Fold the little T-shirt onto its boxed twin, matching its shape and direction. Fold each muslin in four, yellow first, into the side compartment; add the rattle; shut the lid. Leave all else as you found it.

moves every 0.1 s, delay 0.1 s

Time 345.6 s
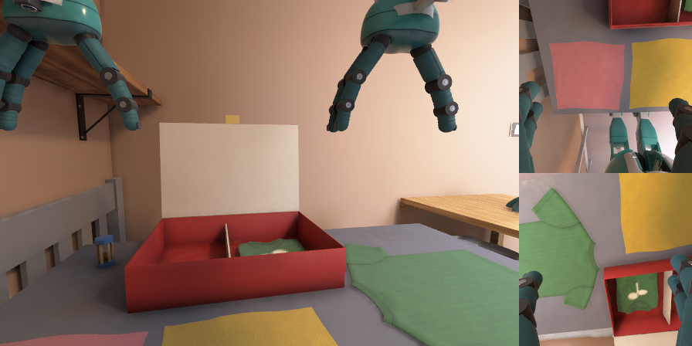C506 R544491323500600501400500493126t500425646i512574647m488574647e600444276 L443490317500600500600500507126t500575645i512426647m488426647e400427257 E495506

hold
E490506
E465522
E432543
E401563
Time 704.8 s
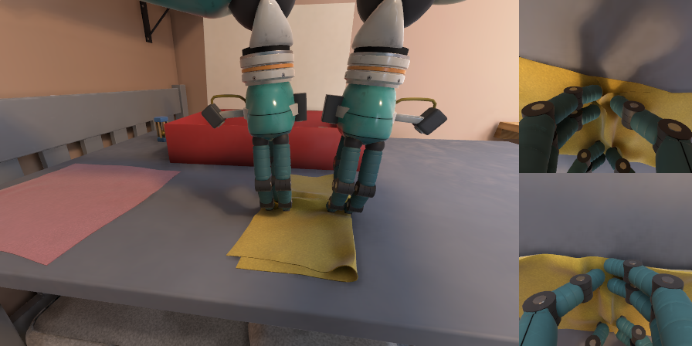C522 R527539318491600502485501401004t500489645i512508645m488511646e594455284 L505537320510600500514498599013t500516646i512487646m488485647e427464310 E508522

R500502497t500492501i500513502m500505500 L500501498t500502500i500492501m500497500
Rt500491501i500513502 L500501498i500492501
R500502498t500490501i500515502m500505500 L499501498t500503500i500491501m500497500
R500502498t500491501i500513502 L499502498t500502500
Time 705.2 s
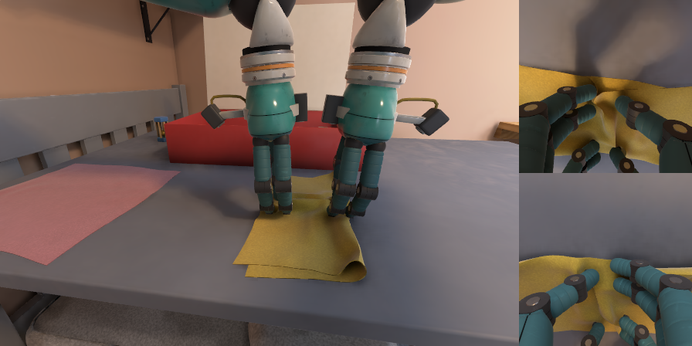C522 R527539317491600502485501401019t500481645i512517645m488517646e594455284 L505538319510600500514498599021t500519646i512480646m488482647e427464310 E508522

R500501497t500492501i500514502m500504500 L499502498t500503500i500492502m500497500
Ri500512502 L500501497
R501502498t500493501i500513502m500504500 L500501497t500503500i500491502m500497500
R500502498 L500502498i500491502
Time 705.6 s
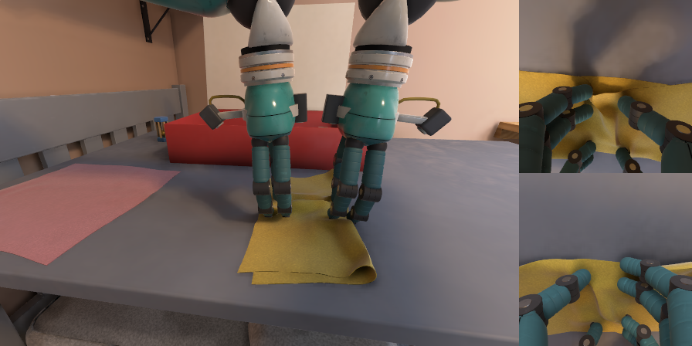C522 R527539316491600502485501401031t500475646i512524646m488520646e595454284 L505537318510600500514498599026t500522646i512478646m488479647e427464310 E508522

R500502498t500497500i500510501 L500502498t500502500m500498500
R500502498t500504499i500500501m500497499
Rt500512497i500493499m500492498
Rt500519494i500486497m500486496
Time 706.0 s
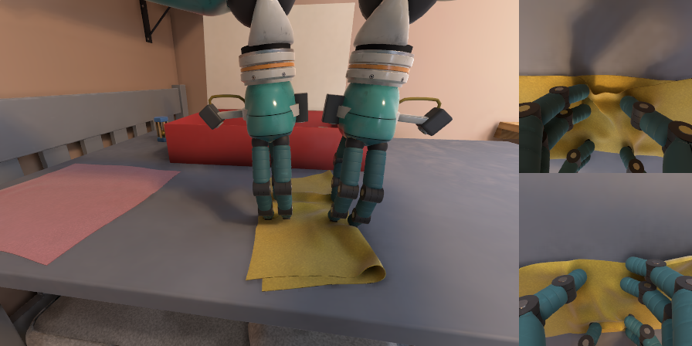C522 R527539316491600502485501401033t500474645i512527646m488521646e595454284 L505537318510600500514498599030t500524646i512475646m488477647e427464310 E508522

Rt500519493i500484496m500486496 Li500495502
Rt500510497i500489498m500491498
Rt500501501i500497500m500498500 Li500496502
R501497500t500495504i500502502m500502502 L499500500500501501500
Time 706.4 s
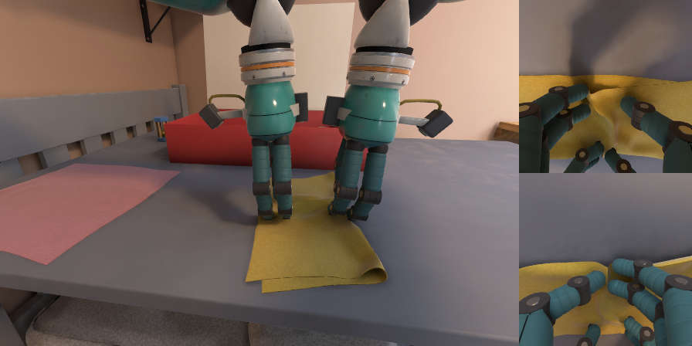C522 R527540316491600502485501401001t500493640i512513643m488508643e595454284 L505537318510600500514499599031t500524646i512475647m488477647e427464310 E508522

R501493500500499499500t500494504m500503503 L498496500i500497502
R502488500t500491504i500504503m500509503 L497491500500500502500i500498501
R502486500499500498500t500488503i500509502m500513502 L497487501500500502500i500502500
R502487500499500498500 L498488501500500502500i500504499
